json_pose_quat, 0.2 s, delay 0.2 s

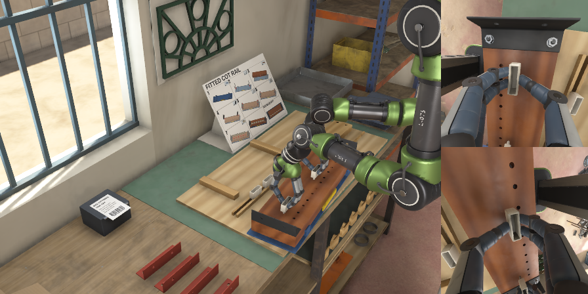R 419 -31 109, -31 -3 -95, -95 -1 31, 11, tips 0 -15 143, 12 13 147, -12 14 147. L 408 185 111, -16 17 -97, 99 6 -15, 10, tips 0 13 143, 12 -15 147, -12 -14 147. Base. Camera -137 1187 1033, 53 -66 -54, -79 -62 -2
{"right": {"position": [0.419, -0.031, 0.109], "rotation": [0.119, 0.704, -0.693, -0.101], "gripper": 0.011, "thumb": [0.000, -0.015, 0.143], "index": [0.012, 0.013, 0.147], "middle": [-0.012, 0.014, 0.147]}, "left": {"position": [0.408, 0.185, 0.111], "rotation": [0.117, -0.684, -0.720, -0.009], "gripper": 0.010, "thumb": [0.000, 0.013, 0.143], "index": [0.012, -0.015, 0.147], "middle": [-0.012, -0.014, 0.147]}, "base": [0.000, 0.000, 0.000]}

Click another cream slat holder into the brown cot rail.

{"right": {"position": [0.418, -0.031, 0.096], "rotation": [0.119, 0.703, -0.694, -0.100], "gripper": 0.000, "thumb": [0.000, 0.015, 0.127], "index": [0.012, -0.012, 0.134], "middle": [-0.012, -0.010, 0.134]}, "left": {"position": [0.407, 0.185, 0.101], "rotation": [0.125, -0.684, -0.719, 0.002], "gripper": 0.000, "thumb": [0.000, -0.013, 0.130], "index": [0.012, 0.013, 0.132], "middle": [-0.012, 0.016, 0.130]}}
